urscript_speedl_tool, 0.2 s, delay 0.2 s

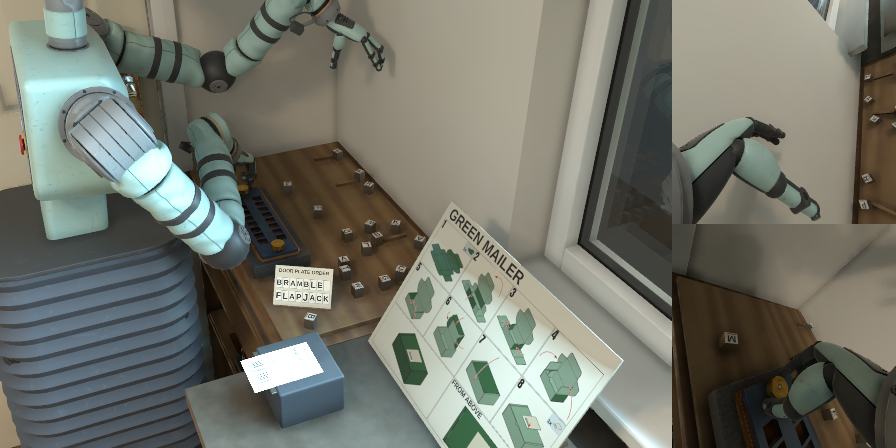R -212 867 1474, 0 100 0, 60 0 80, 20, tips 13 16 105, 13 62 106, 5 37 61. L 41 598 1530, 11 98 18, -97 7 21, 81, tips 12 10 103, 20 -89 104, 5 -89 105. Base. Camera 933, 0 55 84, 100 0 0

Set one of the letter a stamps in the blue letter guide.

speedl(in_tool([0.001, 0.001, -0.046, 0.00, 0.00, 0.00]), a=5) # right
rq_move(190) # right
set_thumb([0.000, 0.000, 0.000]) # right
set_index([0.000, 0.000, 0.000]) # right
set_middle([0.000, 0.000, 0.000]) # right
speedl(in_tool([0.000, 0.000, 0.000, 0.00, 0.00, 0.00]), a=5) # left
rq_move(0) # left
set_thumb([0.000, 0.000, 0.000]) # left
set_index([0.000, 0.000, 0.000]) # left
set_middle([0.000, 0.000, 0.000]) # left
set_base([0.000, 0.000, 0.00])
